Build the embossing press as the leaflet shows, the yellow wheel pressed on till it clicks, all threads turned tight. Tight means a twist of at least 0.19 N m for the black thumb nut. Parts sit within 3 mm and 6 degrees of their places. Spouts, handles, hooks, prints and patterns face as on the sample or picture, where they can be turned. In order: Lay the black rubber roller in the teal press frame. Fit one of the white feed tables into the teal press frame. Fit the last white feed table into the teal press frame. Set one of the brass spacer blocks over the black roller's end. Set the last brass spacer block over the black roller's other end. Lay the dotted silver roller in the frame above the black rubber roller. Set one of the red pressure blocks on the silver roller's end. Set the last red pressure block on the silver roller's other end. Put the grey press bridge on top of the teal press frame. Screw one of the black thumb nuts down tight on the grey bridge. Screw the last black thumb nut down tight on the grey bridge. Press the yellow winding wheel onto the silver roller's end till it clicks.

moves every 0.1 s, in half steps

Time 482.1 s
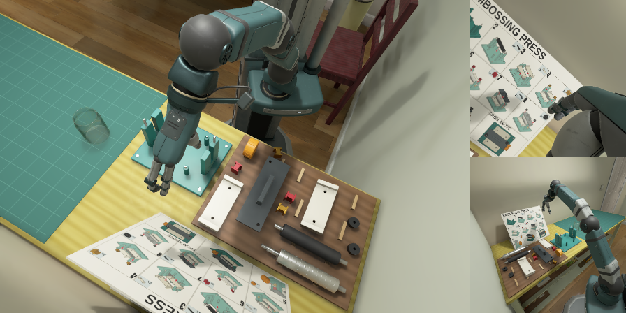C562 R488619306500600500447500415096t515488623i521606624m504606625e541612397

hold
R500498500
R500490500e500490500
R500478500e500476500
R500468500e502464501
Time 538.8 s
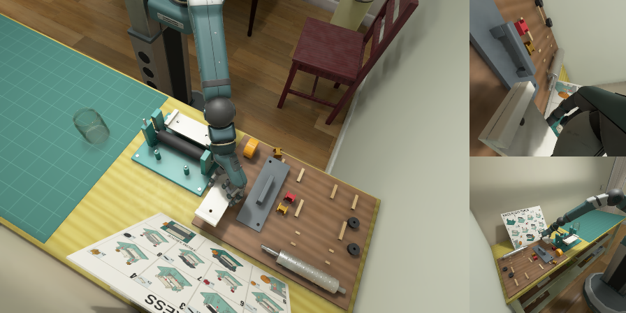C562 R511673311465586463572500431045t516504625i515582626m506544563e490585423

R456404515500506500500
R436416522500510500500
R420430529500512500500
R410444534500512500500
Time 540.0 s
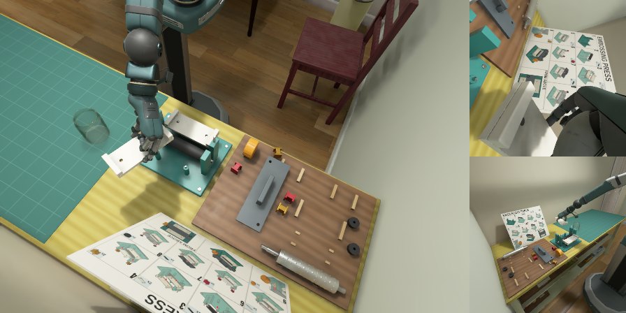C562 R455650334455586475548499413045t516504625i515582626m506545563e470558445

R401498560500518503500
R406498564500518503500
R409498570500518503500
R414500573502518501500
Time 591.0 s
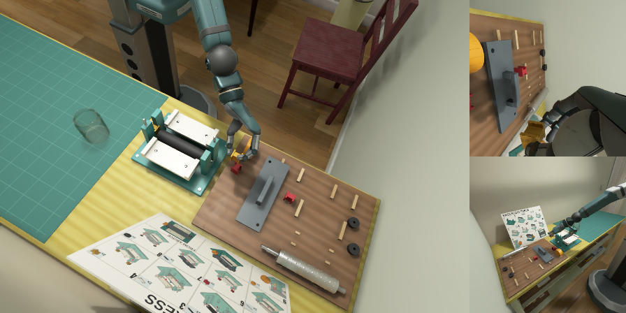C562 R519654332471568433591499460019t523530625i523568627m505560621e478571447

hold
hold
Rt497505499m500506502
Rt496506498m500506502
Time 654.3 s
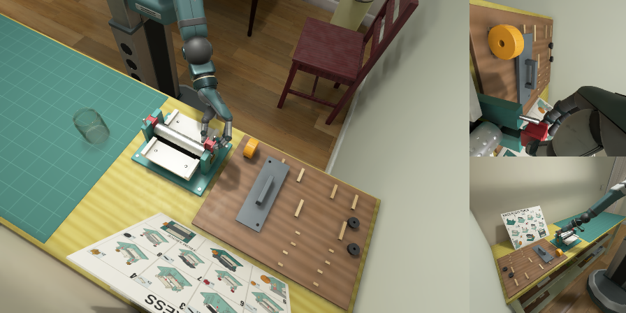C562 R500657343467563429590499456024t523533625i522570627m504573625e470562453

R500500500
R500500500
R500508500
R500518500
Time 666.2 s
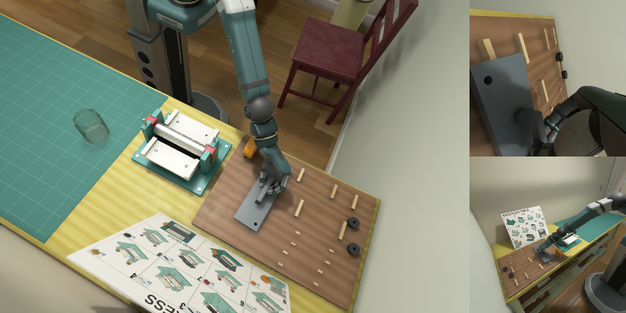C562 R544680319471580447588501453011t518534624i520560625m503559625e503587426

R476462485496502502500t499525489
R461476472496504502500
R456492468493504502500m501495498
R461502472493504502500
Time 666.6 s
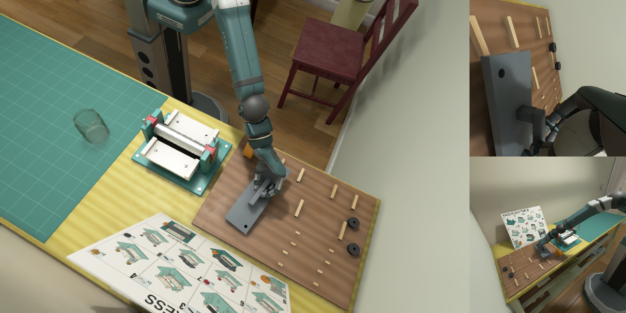C562 R538676314469578446587500451009t518535624i520561625m503557624e500586425

R475508484
R485508490t497524490i500481492
R494506498
hold
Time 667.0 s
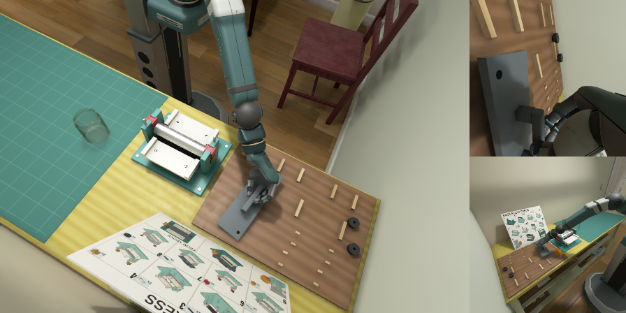C562 R534679311468577445587500450009t518535624i522561625m504558625e499589423

R500494503500500500500
hold
hold
R500498503496498502500
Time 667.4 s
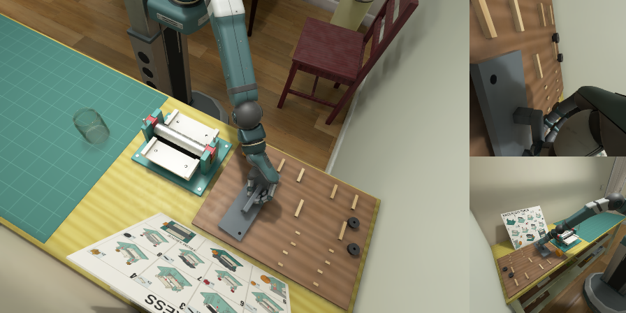C562 R534679311468577445587500450010t517535624i523560625m504558625e499589423

R499502504495496503500
R499508504492494503500
R499510504490494505500
R499512504492494503500t497523490i497482493
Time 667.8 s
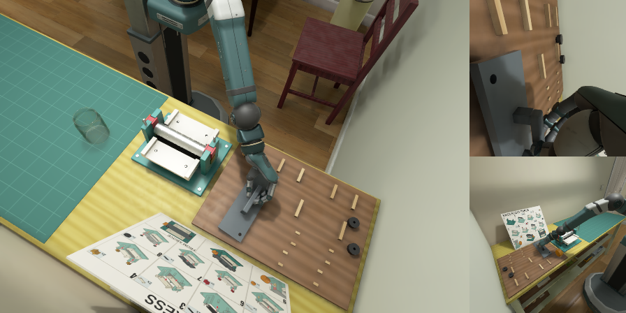C562 R534681312468573439588500453010t517535624i523560625m504558625e499589423

R499510504
R499502502505504497500
R498496499516510493500
R500494497523516488500
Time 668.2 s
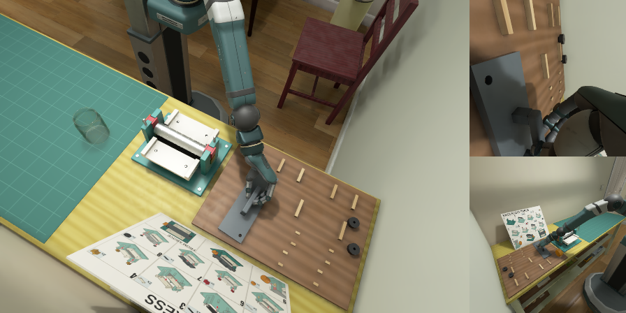C562 R534682312468575442587500451010t517535624i521561626m504558625e499591422

R498492496526520485500
R498492496526522482500
R498492493526526482500
R497494495524526481500
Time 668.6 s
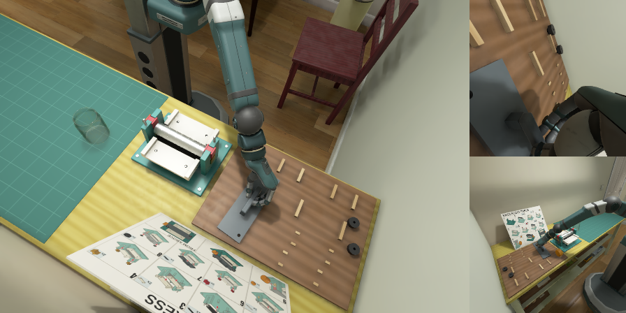C562 R534682311470587462579500438010t515534624i521559625m504559625e499594421

R495494493521528481500
R494500495521528481500t506522491m500492496
R493502496518530482500
R494504498517530480500
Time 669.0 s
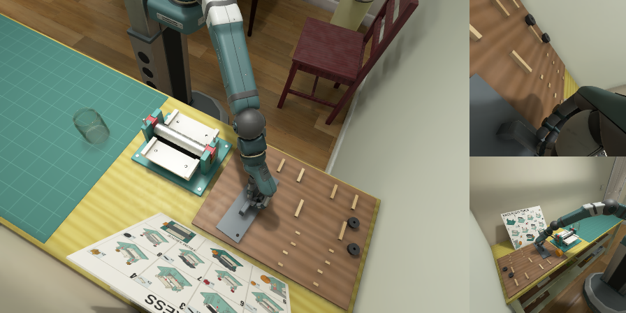C562 R533681311477595480564500424000t511540622i521553623m504554623e498597419

R496506499514530480500
R497508497514530480500
R495508496514532480500
R494508498513532479500
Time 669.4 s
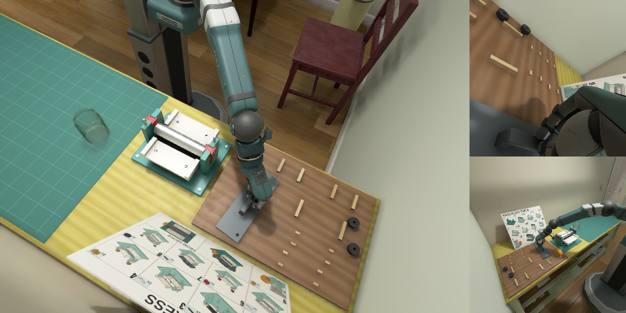C562 R533681311488599494546500411000t509541622i521554624m504552622e498600418

R494508498510532479500
R493508499508532478500
R493508499507532477500
R493508499505532478500
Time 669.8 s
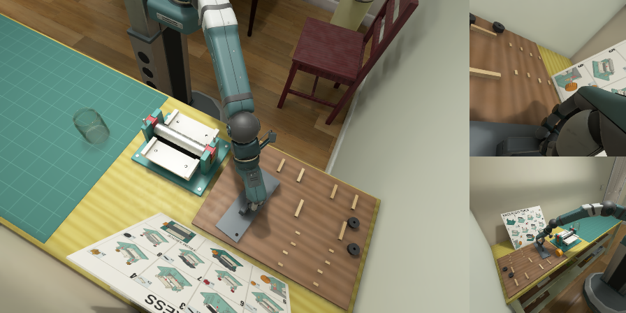C562 R533681311503600501524500403000t508542621i521554624m504552622e496600417

R492508501504532477500
R493510502504532477500
R495510503502532476500
R493512505501532474500
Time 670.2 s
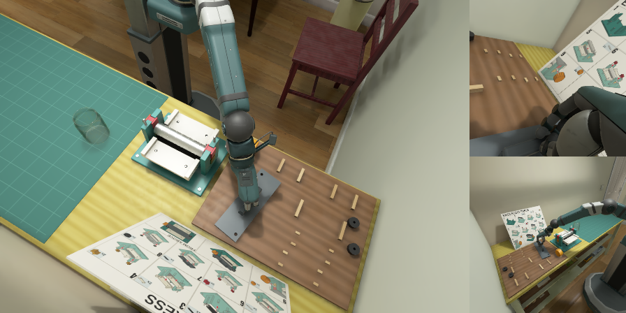C562 R532680311520598500502500400000t507542621i522555624m504552621e495597418

R493512505501530474500
R493512505500528476500
R496514505497526476500
R499514502495522478500t507515493i500496498m501498501
